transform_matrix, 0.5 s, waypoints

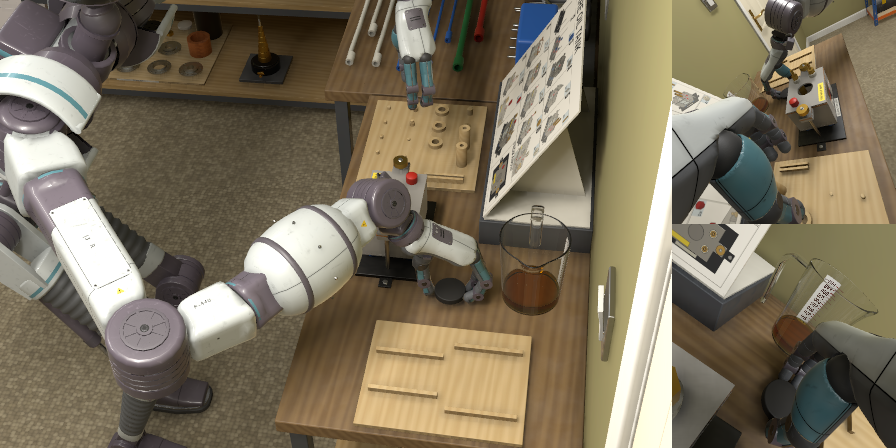R 791 -187 875, 1 0 -100, 100 8 0, 52, tips 21 21 153, 30 94 154, 6 92 154. L 672 185 1030, 0 1 -100, -41 91 1, 64, tips 21 -16 153, 34 -100 155, 9 -100 155. Base. Camera 934 -1412 2238, -19 69 -70, 98 20 -7
right matrix: -0.085 0.996 0.005 0.791 0.996 0.085 -0.001 -0.187 -0.002 0.005 -1.000 0.875; gripper: 0.052; thumb: 0.021 0.021 0.153; index: 0.030 0.094 0.154; middle: 0.006 0.092 0.154
left matrix: -0.914 -0.407 -0.005 0.672 -0.407 0.914 0.006 0.185 0.002 0.007 -1.000 1.030; gripper: 0.064; thumb: 0.021 -0.016 0.153; index: 0.034 -0.100 0.155; middle: 0.009 -0.100 0.155
base: 0.000 0.000 0.000

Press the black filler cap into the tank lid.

right matrix: -0.085 0.996 0.005 0.791 0.996 0.085 -0.001 -0.187 -0.002 0.005 -1.000 0.900; gripper: 0.031; thumb: 0.022 0.039 0.150; index: 0.030 0.081 0.152; middle: 0.006 0.085 0.153
left thumb: 0.022 -0.015 0.153
